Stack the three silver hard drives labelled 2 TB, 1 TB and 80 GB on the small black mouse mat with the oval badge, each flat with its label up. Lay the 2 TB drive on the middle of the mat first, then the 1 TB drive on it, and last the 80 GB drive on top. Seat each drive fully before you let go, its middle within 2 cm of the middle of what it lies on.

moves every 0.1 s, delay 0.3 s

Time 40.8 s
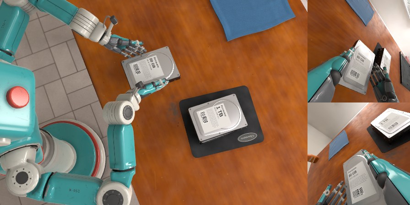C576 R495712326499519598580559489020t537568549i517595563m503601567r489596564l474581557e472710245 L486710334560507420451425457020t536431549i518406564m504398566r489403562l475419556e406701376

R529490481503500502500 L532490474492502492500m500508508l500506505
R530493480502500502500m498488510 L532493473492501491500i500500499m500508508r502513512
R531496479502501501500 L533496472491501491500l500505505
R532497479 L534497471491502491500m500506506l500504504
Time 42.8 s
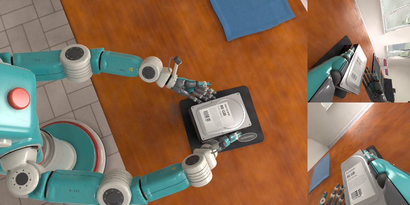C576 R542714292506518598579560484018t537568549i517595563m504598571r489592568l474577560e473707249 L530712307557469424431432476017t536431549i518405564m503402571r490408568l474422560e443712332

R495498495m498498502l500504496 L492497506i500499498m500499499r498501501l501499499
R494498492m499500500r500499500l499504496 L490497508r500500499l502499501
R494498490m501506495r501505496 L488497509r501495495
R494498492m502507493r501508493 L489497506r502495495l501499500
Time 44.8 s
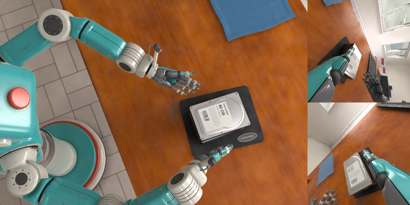C576 R532702281505517598578561485020t537568549i517595563m503601567r488595565l473581557e469706234 L515699310555467423430432478019t536431549i517406566m503399567r488405565l474419556e435692350

R492500495r500501498 L490500501
R495499498 L494499499
R497499499
Rr500501499
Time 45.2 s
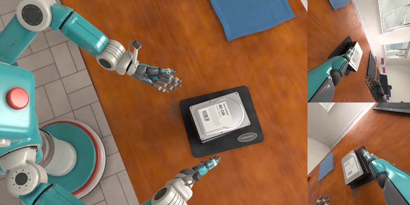C576 R525700274505517598578561485020t537568549i517595563m503601567r488596564l473581557e463707223 L505697311556467424430432478019t536431549i517406566m503399567r488405565l474419556e426680353

R498499501500500499500r500501499
hold
Rr500501498
hold
hold
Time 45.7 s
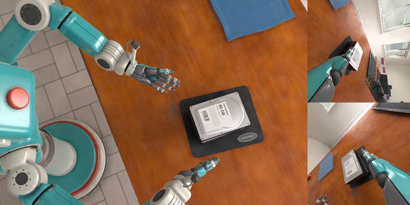C576 R524700273505517598578561486020t537568549i517595563m503601567r488596565l473581557e463707222 L504697311556467424430432478019t536431549i517406566m503399567r488405565l474419556e425679353

R497499502r500501499 L497500501
Rr500501499
L497499501
Rr500501498
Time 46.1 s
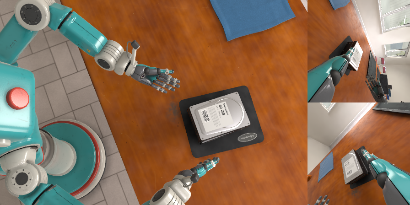C576 R524700274505517598578560486020t537568549i517595563m503601567r488595565l473581557e463707222 L504697311556467424430432478019t536431549i517406566m503399567r488405565l474419556e425679353

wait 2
Rr500501499
Rr500501499
hold
Rr500501498
hold
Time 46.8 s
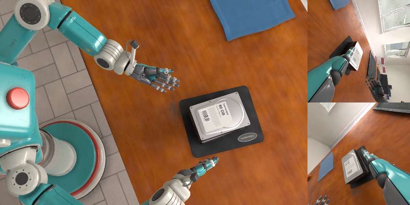C576 R524700274505517598578560486020t537568549i517595563m503601567r488595565l473581557e463707222 L504697311556467424430432478019t536431549i517406566m503399567r488405565l474419556e425679354

hold
Rr500501499
Rr500501499
hold
Rr500501498
hold
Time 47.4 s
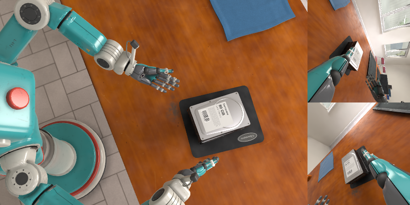C576 R524700274505517598578560486020t537568549i517595563m503601567r489595565l473581557e463707222 L504697311556467424430432478019t536431549i517406566m503399567r488405565l474419556e425679354

hold
Rr500501499
Rr500501499
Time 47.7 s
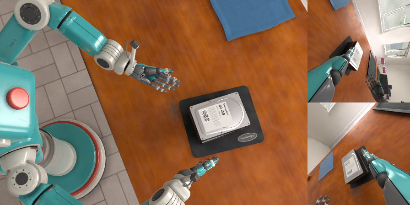C576 R524700274505517598578560486020t537568549i517595563m503601567r488596564l473581557e463707222 L504697311556467424430432478019t536431549i517406566m503399567r488405565l474419556e425679354

hold
Rr500501498
hold
hold
Rr500501499
Rr500501499
hold
Rr500501499
done
